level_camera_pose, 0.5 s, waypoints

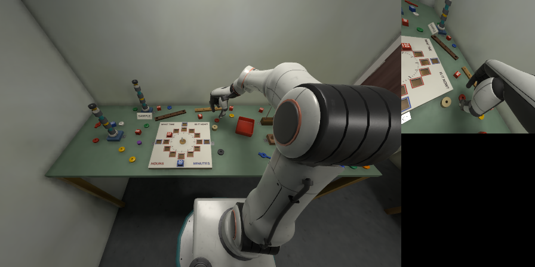R 98 528 604, -2 100 -1, -57 -1 82, 25, tips 22 34 176, 21 99 178, 9 62 105, -14 57 94, -30 56 84. Base. Head 0 50. Camera 1410, 0 77 64, 100 0 0
R525632401498600499443499582025t500500500i500500500m500500500r500500500l500500500 B500500500 E500500

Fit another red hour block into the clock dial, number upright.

R567632417500600500498500600025i500499500 E501500
